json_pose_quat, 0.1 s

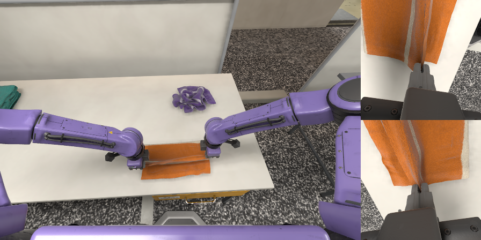R 410 -128 849, 0 0 -100, 100 4 0, 5. L 360 166 861, 0 0 -100, -100 -5 0, 3. Base. Head 0 54. Camera 123 0 1522, 58 0 -81, 0 -100 0
{"right": {"position": [0.410, -0.128, 0.849], "rotation": [0.000, -0.692, -0.722, 0.002], "gripper": 0.005}, "left": {"position": [0.360, 0.166, 0.861], "rotation": [0.001, 0.723, -0.691, -0.001], "gripper": 0.003}, "base": [0.000, 0.000, 0.000], "head": [-0.001, 0.950]}

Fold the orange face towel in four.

{"right": {"position": [0.394, -0.128, 0.825], "rotation": [0.000, -0.691, -0.723, 0.002], "gripper": 0.006}, "left": {"position": [0.340, 0.166, 0.831], "rotation": [0.001, 0.723, -0.690, -0.001], "gripper": 0.000}, "head": [-0.003, 0.950]}
